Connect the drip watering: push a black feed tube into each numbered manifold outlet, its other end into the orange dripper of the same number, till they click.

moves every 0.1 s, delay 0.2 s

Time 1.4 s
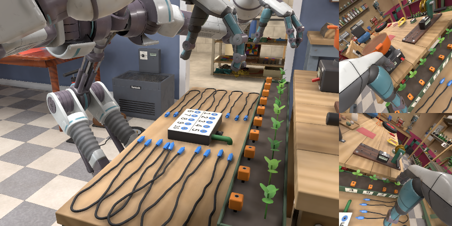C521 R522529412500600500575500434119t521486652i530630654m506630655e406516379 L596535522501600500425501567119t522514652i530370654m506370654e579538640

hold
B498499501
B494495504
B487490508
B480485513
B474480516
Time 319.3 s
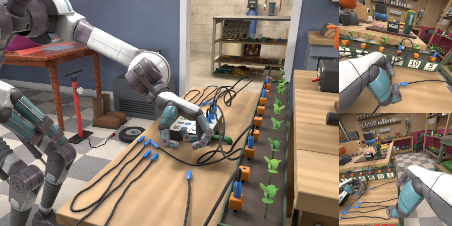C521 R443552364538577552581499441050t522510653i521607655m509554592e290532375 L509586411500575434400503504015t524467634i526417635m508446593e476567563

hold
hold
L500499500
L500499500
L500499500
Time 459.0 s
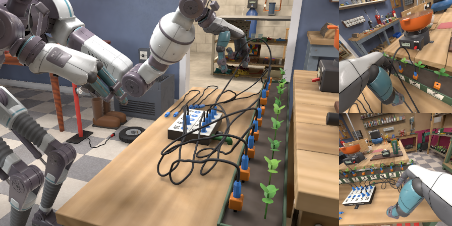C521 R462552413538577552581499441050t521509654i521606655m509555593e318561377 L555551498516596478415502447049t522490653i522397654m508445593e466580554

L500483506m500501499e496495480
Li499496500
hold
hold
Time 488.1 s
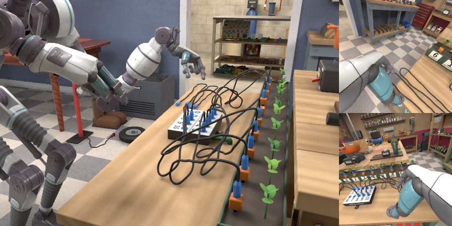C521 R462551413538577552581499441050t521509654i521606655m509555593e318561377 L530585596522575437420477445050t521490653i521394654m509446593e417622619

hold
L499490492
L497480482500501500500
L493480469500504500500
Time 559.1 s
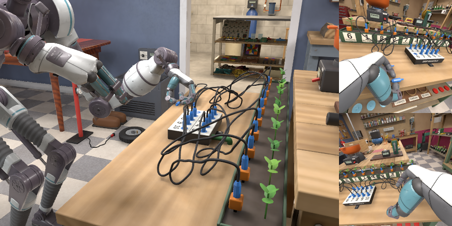C521 R462551413538577552581499441050t521509654i521606655m509555593e318561377 L509600529478577439406501535009t526464633i527423635m508446593e412627608

Lt498496500i500505500
Lt499496500i501505500
Lt499495500i501505500
Lt499499500i501502499
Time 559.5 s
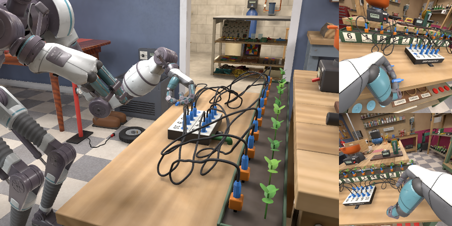C521 R462551413538577552581499441050t521509654i521606655m509555593e318561377 L509600529478577439406501535003t525461633i527430636m508446593e412627608

Lt499495498i501505497m500500497
Lt499491496i501508494m500501496
Lt499489495i501509494m500500496
L500500500t500488496i502510495m500500496
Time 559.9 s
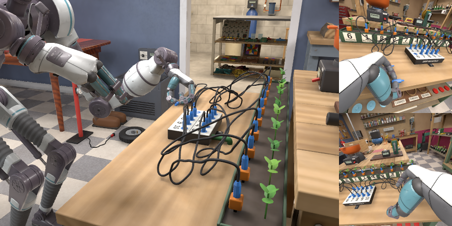C521 R462551413538577552581499441050t521509654i521606655m509555593e318561377 L509600529478577439406501535001t526460633i528432635m508446592e412627608

L500497500t500489496m500500496
L500494500m500500496
L500491500t500493497i501508496m500500496
L500490500t500496498i500505497m500500496
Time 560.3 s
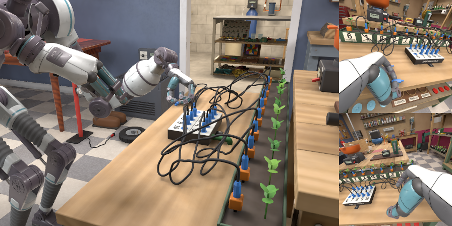C521 R462551413538577552581499441050t521509654i521606655m509555593e318561377 L509599529478577439406501535000t525459633i528432636m509446586e412627608

L500489500m500500496
L500489500
L500489500t501495498i501505498m500499498
L500493500
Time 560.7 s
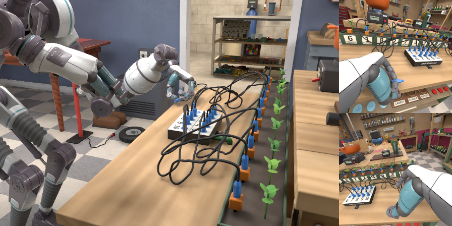C521 R462551413538577552581499441050t521509654i521606655m509555593e318561377 L509595529478577439406501535000t524459633i527433635m509446581e414626608

hold
hold
L505486501501502497500t501494498i501505497m500499499
L510472502503504494500
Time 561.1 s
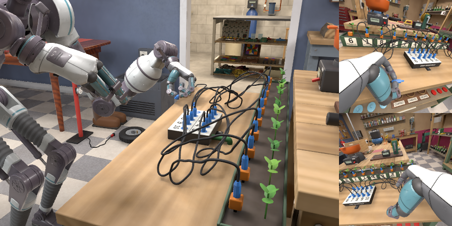C521 R462551413538577552581499441050t521509654i521606655m509555593e318561377 L509592529478577439406501535000t525459633i528433636m509445579e416625608

L519464504505506491500t501493497i501506496e537480504
L525463506507507488500i501506497e541476506
L529465506508508486500e540474508
L529470506508508486500t501492497i501507496
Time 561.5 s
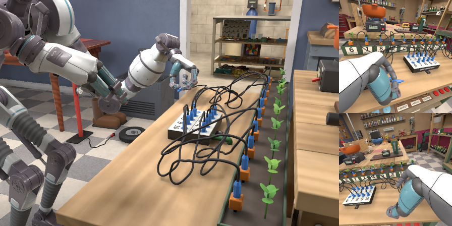C521 R462551413538577552581499441050t521509654i521606655m509555593e318561377 L513583530482581444408507540000t525459633i528433636m509444578e426620610

L529475506507508486500t501493497i501506497
L528479506507508486500t501491497i501508496
L528484506507508486500t501490496i502509495
L527487506508508486500t501489495i502510494
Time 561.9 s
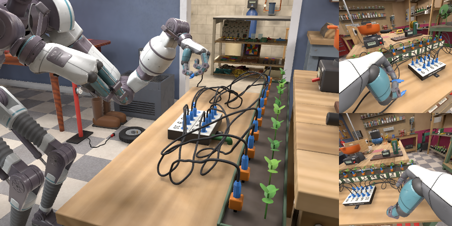C521 R462551413538577552581499441050t521509654i521606655m509555593e318561377 L526570533493589455417519552000t525459633i527433636m509444578e441609613

L527490506507508485500t502488494i503512493
L526492506507509485500t502486493i503513492
L526494505507508486500
L525495505508508486500t502485493i498514491
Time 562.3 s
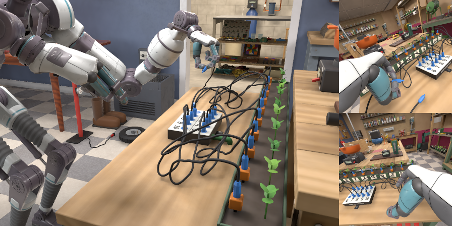C521 R462551413538577552581499441050t521509654i521606655m509555593e318561377 L538564536507594466429529564000t525459633i529433636m509444578e450600617

L524496505508508485500
L524496505507508485500
L524497505507508486500
L524497505507508486500e507492501
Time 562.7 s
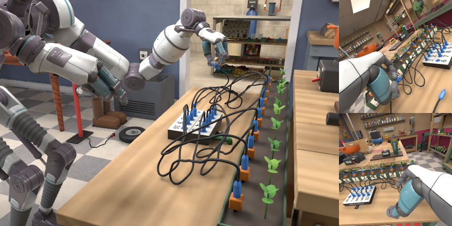C521 R462551413538577552581499441050t521509654i521606655m509555593e318561377 L550562538524594475445534576000t523458633i530433636m509444578e455594620

L524497505507508486500
L523498505508509486500t504485493
L523498505508509485500
L524498505507508485500
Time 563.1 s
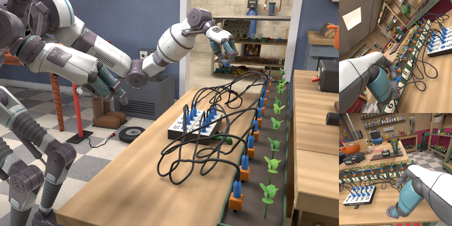C521 R462551413538577552581499441050t521509654i521606655m509555593e318561377 L561561541540590481462535586000t524458633i530433636m509444578e458590621

L525500506507508486500t501489495i501509495
L526500507508508486500
L521500505506506488500
L510501502503503494500t502488495i502509495
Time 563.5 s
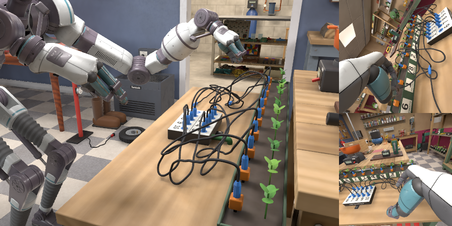C521 R462551413538577552581499441050t521509654i521606655m509555593e318561377 L572559543556581485481530593000t525453631i529438632m509444578e460586622

L502500501
hold
L500500500t501492496i501507496m500499498
Lt501496498i501503499m500499497
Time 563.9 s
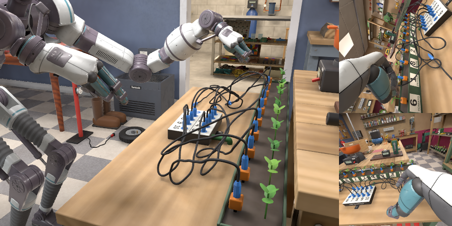C521 R462551413538577552581499441050t521509654i521606655m509555593e318561377 L578559544564576486490526596000t524452632i528438633m509444578e462584623

Lt500501500i500498501m500499497
Lt500502500i500497501m500501501
L493499502t500505504i499494504m500502504
L484498505t500516513i496481514m500501507
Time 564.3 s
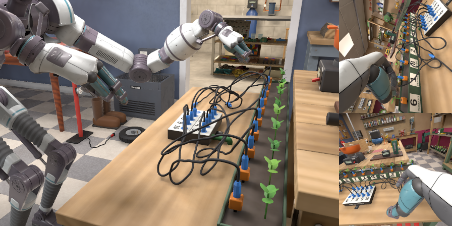C521 R462551413538577552581499441050t521509654i521606655m509555593e318561377 L578559544564576486489526596000t524453632i528437634m509443576e462584623

L479502507498497503500t498531519i494464518m500501512
L479508505495493507500t499531514i495465513m500500508
L482512503493490509500t500521507m500500508
L485512501492489510500t499509502m500501505
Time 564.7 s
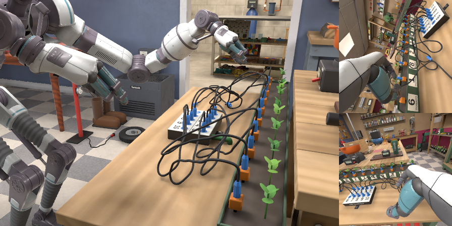C521 R462551413538576552581499441050t521509654i521606655m509555593e318561377 L573559546563576487487527595020t524470646i524414650m509445584e459586626

L487510500491489511500t498503501m500501504
L488509499491488512500t498500500
L489507499491488511500i499501500
L490507499492488511500i500501500
